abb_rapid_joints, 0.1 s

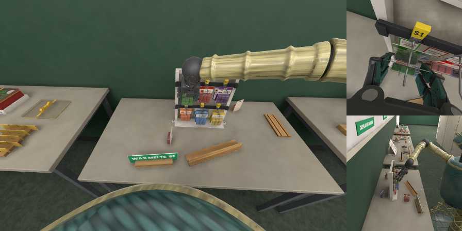R joints 114 6 78 107 -99 -64 76, 632 288 275, 43 26 -87, 51 -86 0, 72. Torso joints 557. Base. Head 33 45. Camera 118 44 688, 59 39 -71, 55 -84 0
MoveAbsJ [114.5,5.7,77.5,107.2,-98.9,-64.1,75.9], vmax, fine, tool0;
g_MoveTo 71.7;
Set_torso [556.8];
Set_base [0.0,0.0,0.0];
Set_head [33.3,44.9];

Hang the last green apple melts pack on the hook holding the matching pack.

MoveAbsJ [114.3,5.7,77.7,107.0,-99.0,-64.2,75.6], vmax, fine, tool0;
g_MoveTo 81.8;
